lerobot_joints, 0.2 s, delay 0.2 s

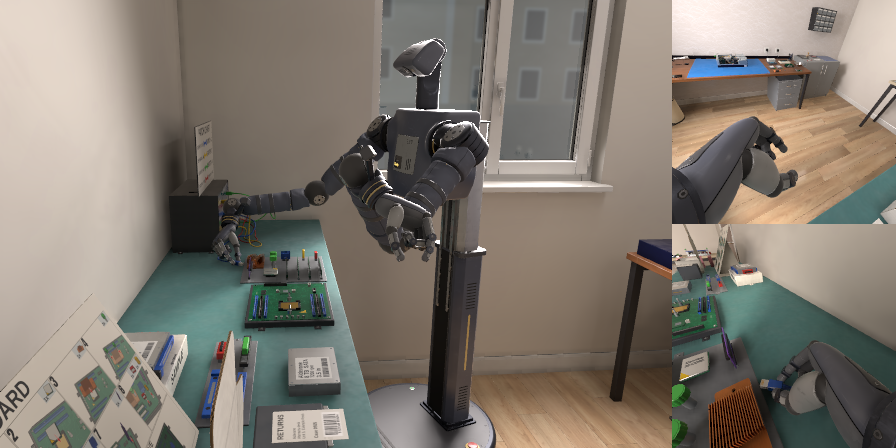R joints 38 24 -7 45 74 -76 -35, 609 -269 20, -26 54 -80, 90 44 0, 2, tips 16 33 124, 17 57 126, 6 45 63, -10 42 56, -22 41 51. L joints 45 9 28 91 -72 -104 102, 463 608 286, 27 61 -74, 91 -42 -1, 17, tips 15 -24 124, 15 -70 125, 6 -43 74, -10 -40 66, -22 -39 59. Torso joints 788. Base. Camera 964 1389 577, -39 -89 -25, -92 40 1
{"right_j1.pos": 38.3, "right_j2.pos": 24.3, "right_j3.pos": -6.9, "right_j4.pos": 45.1, "right_j5.pos": 74.0, "right_j6.pos": -76.4, "right_j7.pos": -34.5, "right_grip.pos": 3, "right_thumb_x.pos": 15.6, "right_thumb_y.pos": 33.4, "right_thumb_z.pos": 124.4, "right_index_x.pos": 17.0, "right_index_y.pos": 56.9, "right_index_z.pos": 125.6, "right_middle_x.pos": 6.3, "right_middle_y.pos": 44.8, "right_middle_z.pos": 62.7, "right_ring_x.pos": -10.3, "right_ring_y.pos": 41.9, "right_ring_z.pos": 56.3, "right_little_x.pos": -21.8, "right_little_y.pos": 41.4, "right_little_z.pos": 51.1, "left_j1.pos": 45.0, "left_j2.pos": 9.1, "left_j3.pos": 28.4, "left_j4.pos": 90.6, "left_j5.pos": -72.2, "left_j6.pos": -103.8, "left_j7.pos": 102.5, "left_grip.pos": 18, "left_thumb_x.pos": 15.0, "left_thumb_y.pos": -24.4, "left_thumb_z.pos": 124.2, "left_index_x.pos": 15.0, "left_index_y.pos": -69.7, "left_index_z.pos": 125.4, "left_middle_x.pos": 6.1, "left_middle_y.pos": -43.1, "left_middle_z.pos": 74.1, "left_ring_x.pos": -9.7, "left_ring_y.pos": -40.3, "left_ring_z.pos": 65.6, "left_little_x.pos": -21.6, "left_little_y.pos": -39.2, "left_little_z.pos": 59.1, "t1.pos": 788.5, "forward.pos": 0.0, "left.pos": 0.0, "turn_left.pos": 0.0}

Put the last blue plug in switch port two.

{"right_j1.pos": 28.5, "right_j2.pos": 28.7, "right_j3.pos": -3.1, "right_j4.pos": 68.5, "right_j5.pos": 72.5, "right_j6.pos": -75.8, "right_j7.pos": -15.4, "right_grip.pos": 0, "right_thumb_x.pos": 17.4, "right_thumb_y.pos": 49.5, "right_thumb_z.pos": 119.4, "right_index_x.pos": 18.9, "right_index_y.pos": 41.8, "right_index_z.pos": 119.5, "right_middle_x.pos": 6.3, "right_middle_y.pos": 44.8, "right_middle_z.pos": 62.6, "right_ring_x.pos": -10.1, "right_ring_y.pos": 43.5, "right_ring_z.pos": 55.5, "right_little_x.pos": -21.4, "right_little_y.pos": 41.4, "right_little_z.pos": 50.9, "left_j1.pos": 45.0, "left_j2.pos": 9.1, "left_j3.pos": 28.4, "left_j4.pos": 90.7, "left_j5.pos": -72.2, "left_j6.pos": -103.8, "left_j7.pos": 102.5, "left_grip.pos": 18, "left_thumb_x.pos": 14.9, "left_thumb_y.pos": -23.8, "left_thumb_z.pos": 124.1, "left_index_x.pos": 14.8, "left_index_y.pos": -69.4, "left_index_z.pos": 125.3, "left_middle_x.pos": 5.7, "left_middle_y.pos": -43.6, "left_middle_z.pos": 74.2, "left_ring_x.pos": -9.7, "left_ring_y.pos": -40.3, "left_ring_z.pos": 65.7, "left_little_x.pos": -21.2, "left_little_y.pos": -39.4, "left_little_z.pos": 58.4, "t1.pos": 788.5, "forward.pos": 0.0, "left.pos": 0.0, "turn_left.pos": 0.0}
